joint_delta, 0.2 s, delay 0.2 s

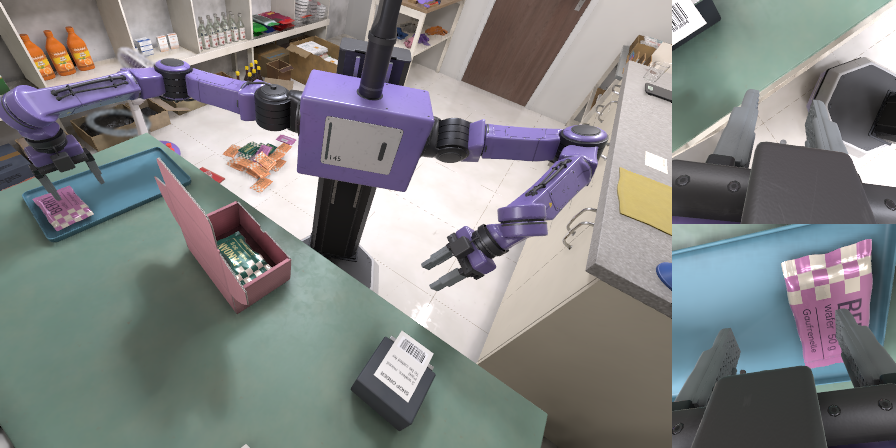R joints 89 105 97 81 -50 -118 -36, 315 -694 879, 0 2 -100, 79 -61 -1, 88. L joints 151 71 34 123 -35 -67 -21, 442 201 934, 14 -52 -84, -96 -27 0, 44. Torso joints 635. Base. Camera 851 -50 1502, -67 3 -74, -11 98 14

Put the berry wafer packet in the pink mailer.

R513397490306461515398500 L501501500501500498500500 B500500500
